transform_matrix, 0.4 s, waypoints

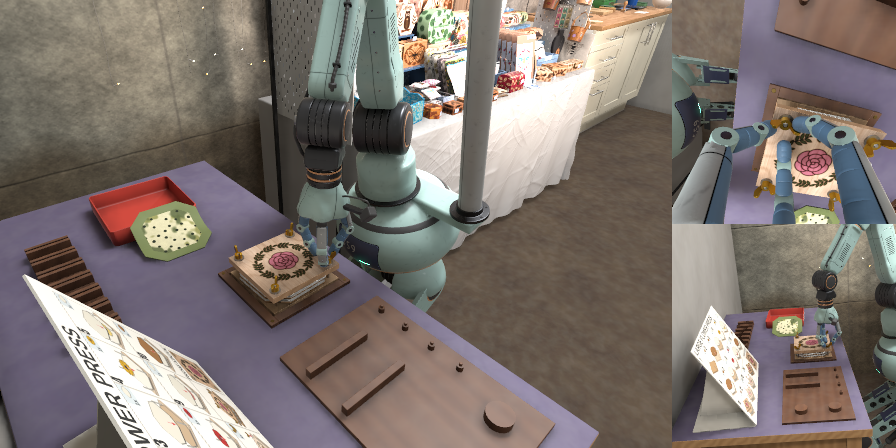R 263 143 66, 1 0 -100, 97 -26 1, 22, tips 0 -18 146, 20 9 148, -15 9 146. Base. Camera 690 650 560, -56 -62 -54, -75 66 1
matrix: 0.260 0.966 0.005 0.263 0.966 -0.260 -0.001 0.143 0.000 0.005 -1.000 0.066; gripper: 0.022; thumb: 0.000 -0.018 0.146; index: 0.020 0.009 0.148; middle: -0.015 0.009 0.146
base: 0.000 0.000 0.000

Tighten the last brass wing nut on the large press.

matrix: 0.599 0.801 0.004 0.259 0.801 -0.599 -0.001 0.144 0.002 0.004 -1.000 0.066; gripper: 0.007; thumb: 0.000 -0.019 0.146; index: 0.008 0.008 0.144
